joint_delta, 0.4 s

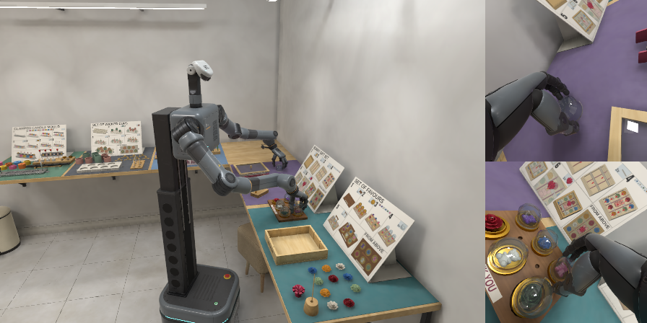R joints 41 24 -63 80 40 -44 12, 585 34 47, 0 -2 -100, 64 76 -1, 59, tips 16 9 124, 27 84 125, 6 84 125, -13 40 67. L joints 5 53 18 45 85 -65 -74, 402 680 34, 0 -1 -100, -94 33 0, 60, tips 17 -9 123, 27 -85 124, 6 -85 124, -13 -41 67. Torso joints 788. Base. Camera 652 -1449 871, -23 91 -35, 97 24 -1

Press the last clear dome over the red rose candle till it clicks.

R501499500499501500500501t500500500i500500500m500500500r500500499 L519496494468498505480470t502475497i499515499m500513498r500500498 B500500500
